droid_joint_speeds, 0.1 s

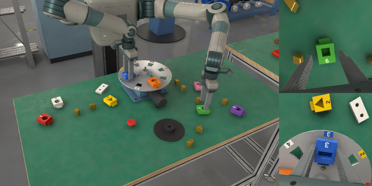R joints 118 14 -113 121 -73 63 -1, 443 -3 956, 0 0 -100, -99 -17 0, 48. L joints 103 41 -118 81 -77 72 -69, 696 333 881, 0 0 -100, 97 -26 0, 66. Torso joints 659. Base. Camera 1550 -297 1717, -75 25 -61, 29 96 2

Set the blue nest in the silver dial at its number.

[-0.01, -0.01, -0.01, 0.01, -0.02, -0.02, 0.03, 0.71, 0.00, 0.00, 0.00, 0.00, 0.00, 0.00, 0.00, 0.49, 0.000, 0.000, 0.000, 0.00]
